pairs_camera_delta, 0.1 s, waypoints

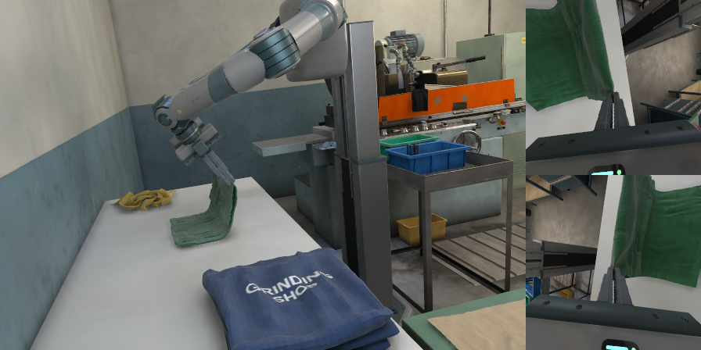R -171 -35 1466, 63 75 20, -76 65 -7, 4. L -100 14 1228, 58 71 39, 77 -64 2, 4. Base. Camera 1287, -11 -97 -23

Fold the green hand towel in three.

R: position x=+40 y=-6 z=+8 rotation rx=+0.0 ry=+0.0 rz=+0.3 grip=-4 | L: position x=+34 y=-5 z=+7 rotation rx=-0.3 ry=+0.1 rz=-0.2 grip=-3 | base forward=+0 left=+0 turn_left=+0.0
